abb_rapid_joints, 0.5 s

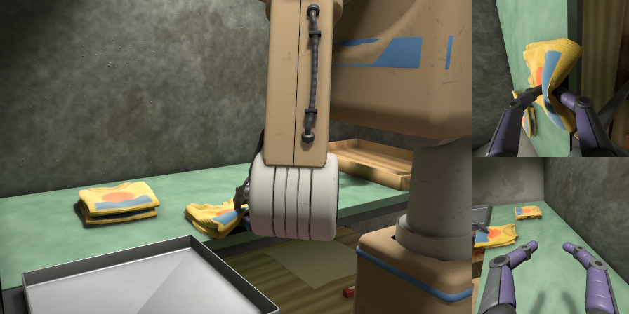R joints 47 21 -7 49 -77 -4 100, 555 -161 1019, 38 85 -37, 91 -41 1, 40, tips 0 -29 146, 0 28 147. L joints -20 16 -41 112 35 -34 4, 341 170 838, 78 -11 -62, -62 3 -78, 4, tips 0 6 147, 0 -14 148. Torso joints 591. Base. Camera -389 614 1175, 84 -49 -24, -51 -86 1
T_ROB_R: MoveAbsJ [46.8,21.0,-7.0,49.1,-77.5,-4.1,100.0], vmax, fine, tool0;
T_ROB_R: g_MoveTo 40.4;
T_ROB_R: Set_thumb [0.0,-28.5,146.1];
T_ROB_R: Set_index [0.0,28.5,146.6];
T_ROB_L: MoveAbsJ [-19.6,16.2,-40.9,112.0,34.7,-34.5,4.4], vmax, fine, tool0;
T_ROB_L: g_MoveTo 3.6;
T_ROB_L: Set_thumb [0.0,6.5,147.5];
T_ROB_L: Set_index [0.0,-13.8,148.2];
Set_torso [591.0];
Set_base [0.0,0.0,0.0];

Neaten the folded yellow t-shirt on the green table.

T_ROB_R: g_MoveTo 40.3;
T_ROB_R: Set_thumb [0.0,-29.3,146.0];
T_ROB_R: Set_index [0.0,29.1,146.7];
T_ROB_L: MoveAbsJ [-12.7,22.7,-52.7,111.3,43.6,-37.0,10.0], vmax, fine, tool0;
T_ROB_L: g_MoveTo 0.0;
T_ROB_L: Set_thumb [0.0,-15.3,135.0];
T_ROB_L: Set_index [0.0,19.1,130.5];
